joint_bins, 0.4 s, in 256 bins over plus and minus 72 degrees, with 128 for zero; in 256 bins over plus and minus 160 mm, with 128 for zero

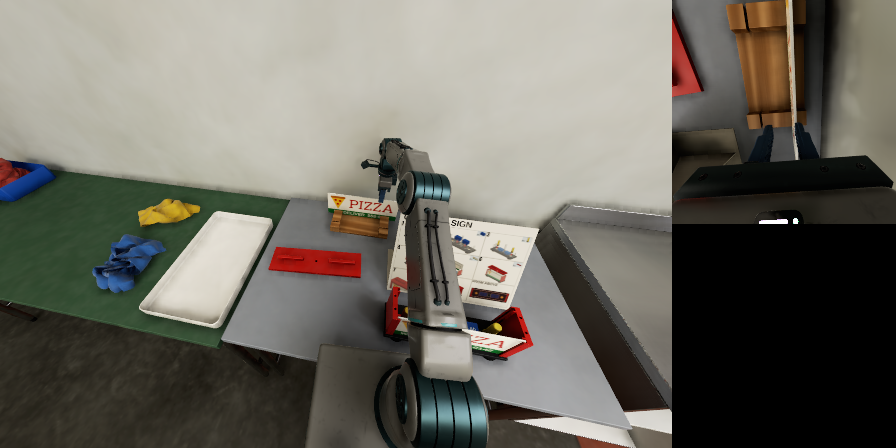R joints -1 63 8 46 -7 71 -80, 763 51 162, 2 1 -100, 100 -6 2, 30. Torso joints 591. Base. Camera 6 159 782, 68 8 -73, 11 -99 0

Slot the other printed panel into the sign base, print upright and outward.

128 130 128 125 128 130 128 70 128 145 128 128
